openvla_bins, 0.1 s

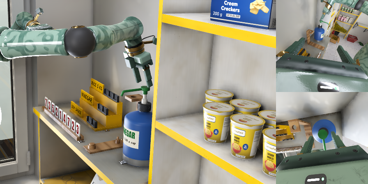R 22 -40 1543, 23 86 46, 58 26 -77, 60. L -379 -229 1827, 72 47 -51, -66 23 -72, 110. Base. Camera 1539, 5 -96 -28

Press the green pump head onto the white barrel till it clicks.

114 119 124 128 128 128 154 128 128 128 128 128 128 255 128 128 128
